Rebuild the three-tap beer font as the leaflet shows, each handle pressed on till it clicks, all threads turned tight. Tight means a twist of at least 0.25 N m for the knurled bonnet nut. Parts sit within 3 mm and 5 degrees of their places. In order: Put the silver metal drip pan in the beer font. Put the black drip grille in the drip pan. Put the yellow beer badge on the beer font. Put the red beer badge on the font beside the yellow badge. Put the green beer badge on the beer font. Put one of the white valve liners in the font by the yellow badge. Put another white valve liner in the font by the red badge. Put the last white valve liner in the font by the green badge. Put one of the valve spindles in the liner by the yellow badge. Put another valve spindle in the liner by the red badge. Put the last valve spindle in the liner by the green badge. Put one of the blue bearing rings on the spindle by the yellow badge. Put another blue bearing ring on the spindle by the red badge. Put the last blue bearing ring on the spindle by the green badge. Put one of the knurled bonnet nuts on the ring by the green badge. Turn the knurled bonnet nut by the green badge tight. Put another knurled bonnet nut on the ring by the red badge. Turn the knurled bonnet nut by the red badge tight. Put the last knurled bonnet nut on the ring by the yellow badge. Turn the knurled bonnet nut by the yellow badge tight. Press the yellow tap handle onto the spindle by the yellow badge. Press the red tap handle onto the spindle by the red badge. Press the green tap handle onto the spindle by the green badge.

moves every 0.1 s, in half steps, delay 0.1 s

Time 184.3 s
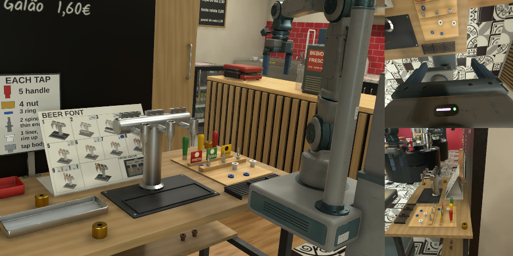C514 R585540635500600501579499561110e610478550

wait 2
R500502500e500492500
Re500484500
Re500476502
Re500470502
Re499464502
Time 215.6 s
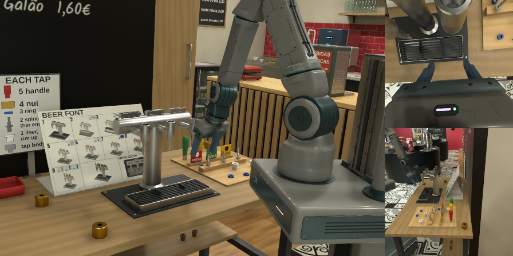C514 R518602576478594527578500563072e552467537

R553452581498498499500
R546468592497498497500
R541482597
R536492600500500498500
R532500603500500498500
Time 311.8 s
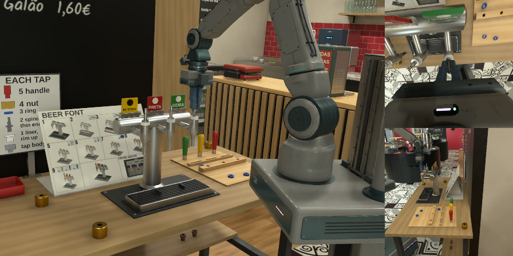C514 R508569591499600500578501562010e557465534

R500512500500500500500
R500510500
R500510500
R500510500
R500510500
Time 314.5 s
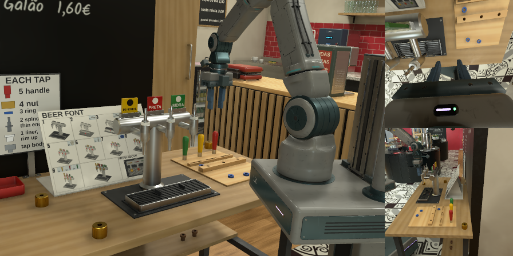C514 R529573611500600500578500563040e560466542

R544584543
R543586541
R538588536
R535590534
R535592532
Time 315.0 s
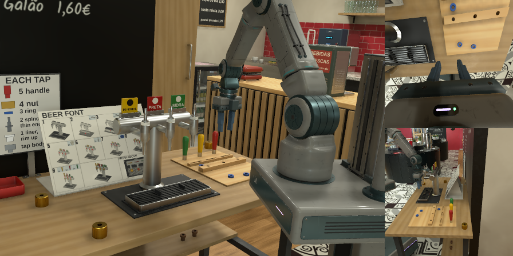C514 R540597621500600500578500563040e558476559

R533594531
R528596528
R525596525
R519592518
R514584513
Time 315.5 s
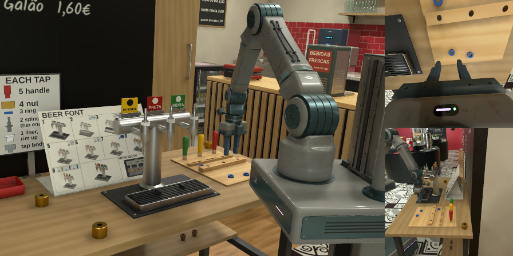C514 R548622629501600500578500563040e558491576

R508564506
R505542503
R502520501
R500508500
hold
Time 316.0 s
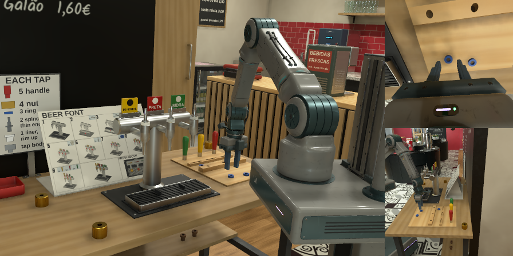C514 R550635630500600500578500563040e558502584

hold
hold
R501518498
R501538496500502500500
R501544498
R500534498
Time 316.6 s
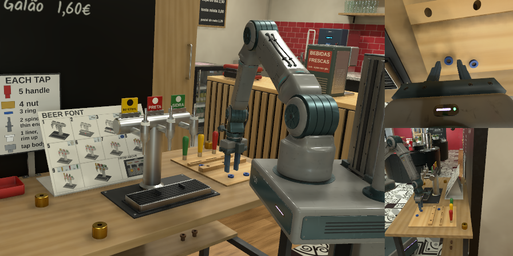C514 R550639630500600500578500562040e557504586

R500520498
hold
hold
R502500500500500500460
hold
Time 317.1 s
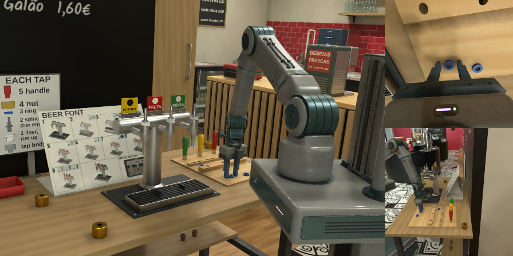C514 R550644629500600500578500562040e557508588

hold
hold
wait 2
R506480490
R511458477
R515442455
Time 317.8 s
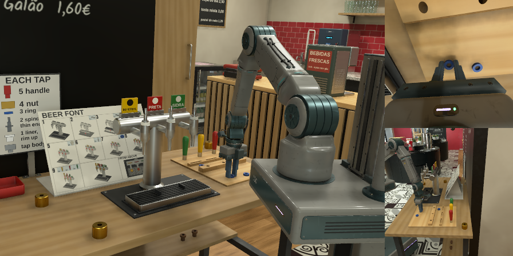C514 R551643629500600500578500562023e557507587

R514434434
R504430425
R491428422
R479428425
R471428427
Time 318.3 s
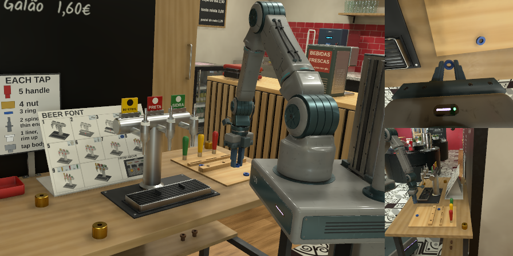C514 R552625612500600501578500562023e559488573

R464428429
R460430430
R454430433
R450432434
R447432435
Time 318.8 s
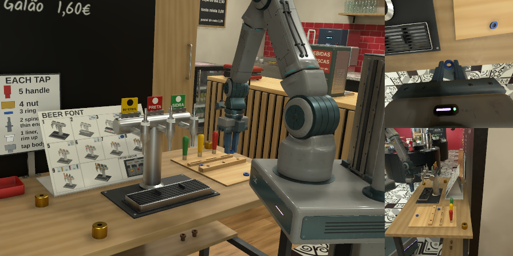C514 R542606593500600501579500562023e557471551

R447434437
R444436440
R440436441
R436436442
R434438442
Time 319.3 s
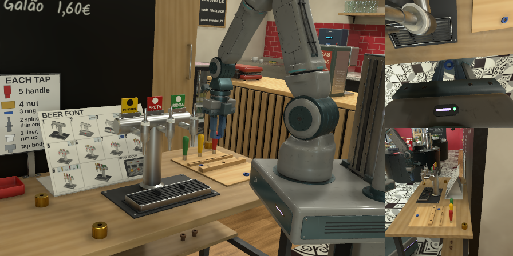C514 R526588577500600501579500562023e560463530

R431440445
R429442448
R426444451
R422444454500498498500
R417448457
